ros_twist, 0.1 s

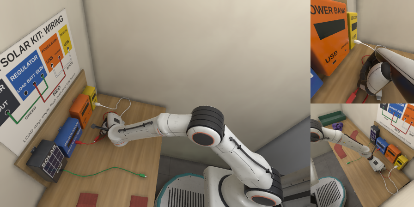R 789 -254 -1, 48 -1 -87, 2 -100 2, 0, tips 25 57 154, 27 74 156, 9 64 91, -14 60 81, -31 58 73. Camera 530 238 892, -2 -66 -75, -97 -15 16

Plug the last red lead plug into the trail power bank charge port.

twist: {linear: {x: 0.000, y: 0.000, z: 0.000}, angular: {x: 0.00, y: 0.00, z: 0.00}}
gripper: {position: 0.002}
thumb: {thumb_x: 0.000, thumb_y: -0.023, thumb_z: 0.003}
index: {index_x: -0.001, index_y: 0.036, index_z: 0.002}
middle: {middle_x: 0.001, middle_y: -0.001, middle_z: 0.030}
ring: {ring_x: 0.001, ring_y: -0.016, ring_z: 0.034}
little: {little_x: -0.003, little_y: -0.006, little_z: 0.021}
